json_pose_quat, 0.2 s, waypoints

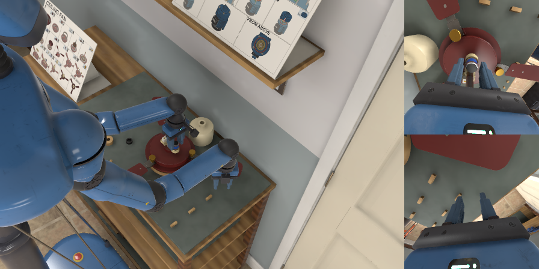R 580 -240 887, 0 0 -100, 79 -62 0, 38. L 545 -5 936, -1 0 -100, -100 0 1, 38. Base. Camera -131 -797 2284, 45 44 -78, 75 -66 6
{"right": {"position": [0.580, -0.240, 0.887], "rotation": [0.002, 0.899, 0.438, 0.002], "gripper": 0.038}, "left": {"position": [0.545, -0.005, 0.936], "rotation": [0.003, 0.706, -0.709, -0.002], "gripper": 0.038}, "base": [0.000, 0.000, 0.000]}

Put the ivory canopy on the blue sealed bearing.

{"right": {"position": [0.581, -0.240, 0.887], "rotation": [0.000, 0.898, 0.441, 0.000]}, "left": {"position": [0.545, -0.005, 0.951], "rotation": [0.005, 0.706, -0.708, 0.004]}}
